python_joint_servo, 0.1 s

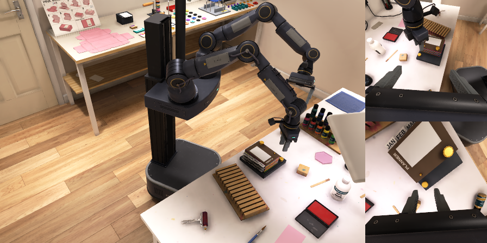R joints -26 75 -55 64 38 60 -47, 611 -180 870, -1 0 -100, -49 87 0, 36. L joints -3 54 2 67 28 63 69, 591 16 1013, -5 -72 -69, -98 17 -10, 110. Torso joints 572. Base. Camera 623 -1262 1826, -35 69 -64, 89 45 0
right.servo_j([-0.450, 1.308, -0.956, 1.123, 0.663, 1.039, -0.818])
right.gripper.move(0.036)
left.servo_j([-0.056, 0.948, 0.033, 1.172, 0.488, 1.097, 1.199])
left.gripper.move(0.110)
torso.move(0.572)
base.move(0.000, 0.000, 0.000)

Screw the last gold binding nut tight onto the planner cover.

right.servo_j([-0.408, 1.285, -0.876, 1.084, 0.571, 1.026, -1.168])
left.servo_j([-0.056, 0.947, 0.033, 1.172, 0.488, 1.098, 1.200])
